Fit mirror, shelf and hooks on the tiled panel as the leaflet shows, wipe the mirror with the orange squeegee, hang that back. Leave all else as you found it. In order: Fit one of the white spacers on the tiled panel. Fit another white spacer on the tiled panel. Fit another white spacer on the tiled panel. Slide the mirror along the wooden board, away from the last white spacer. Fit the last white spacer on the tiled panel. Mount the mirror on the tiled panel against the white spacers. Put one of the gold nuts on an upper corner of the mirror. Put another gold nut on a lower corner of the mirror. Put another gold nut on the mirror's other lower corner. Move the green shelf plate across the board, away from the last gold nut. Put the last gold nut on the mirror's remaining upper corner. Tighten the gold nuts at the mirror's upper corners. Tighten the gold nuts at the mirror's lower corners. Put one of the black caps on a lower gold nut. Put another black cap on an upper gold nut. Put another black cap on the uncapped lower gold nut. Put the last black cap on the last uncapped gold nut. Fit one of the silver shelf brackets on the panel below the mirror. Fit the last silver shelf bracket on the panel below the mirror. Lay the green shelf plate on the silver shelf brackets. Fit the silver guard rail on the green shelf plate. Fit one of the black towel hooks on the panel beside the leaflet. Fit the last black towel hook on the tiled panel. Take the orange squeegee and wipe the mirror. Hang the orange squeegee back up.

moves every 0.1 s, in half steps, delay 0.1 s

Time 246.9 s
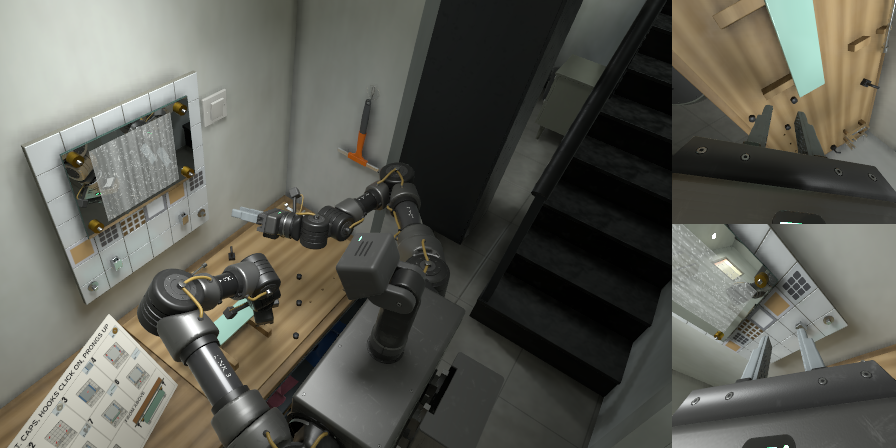C545 R461728485405508530529554579037e570721520 L483790449498594535469466589032e446695386

L568554507482484469500
L568556505480484469500
L562552504482486471500
L554544503485488476500
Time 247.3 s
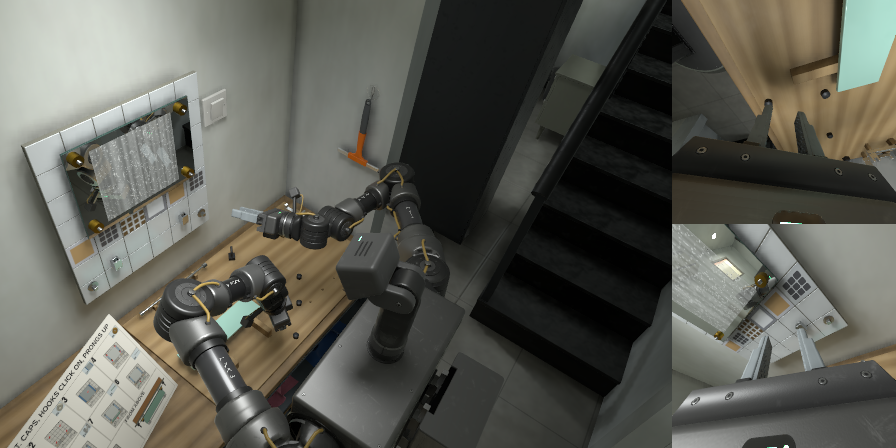C545 R461728485405508530529554579037e570721520 L497802450516596523454487588032e449708391

L542532502488492482500
R500498498 L528522500491494489500
L516512500495496493500
L508506501
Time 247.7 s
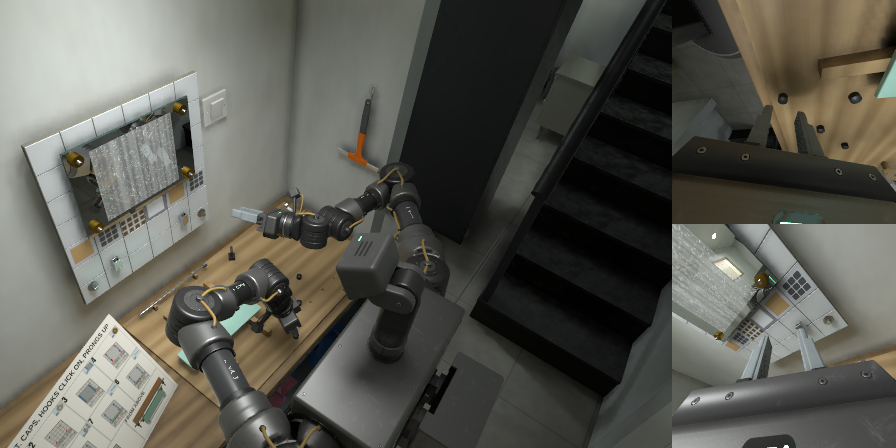C545 R461728485405508530529554579037e570721520 L505808451526595517448499585032e453717393

hold
hold
hold
L504522503
L511546506
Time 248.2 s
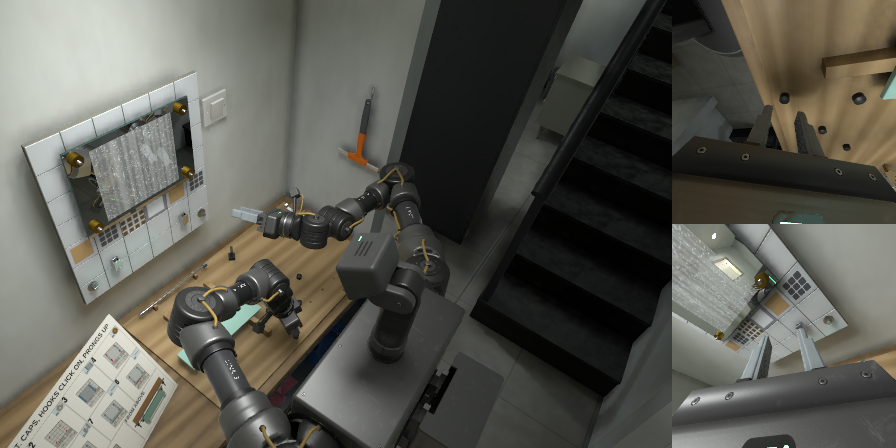C545 R461728485405508530529554579037e570720520 L505809451527595516448500585032e453718394

L515558508
L515554508
L509534505
hold
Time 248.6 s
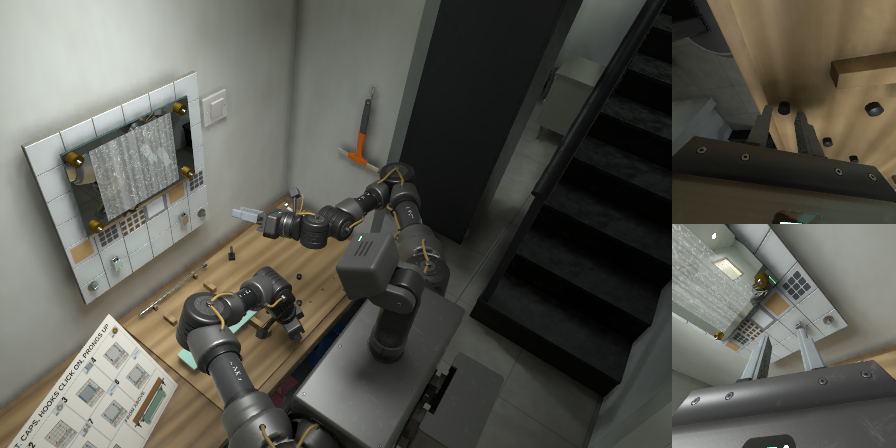C545 R461728485405508530529554579037e570720520 L508819452527595516448500585032e457726395

hold
L500500498500500500477
hold
L500500500
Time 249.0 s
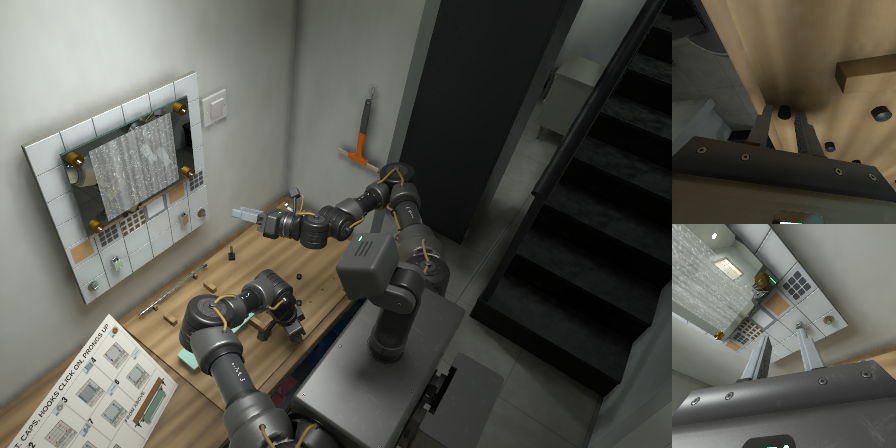C545 R461728485405508530529554579037e570720520 L508820453526595516448500585032e458727396

hold
hold
hold
L493472495
L483444490
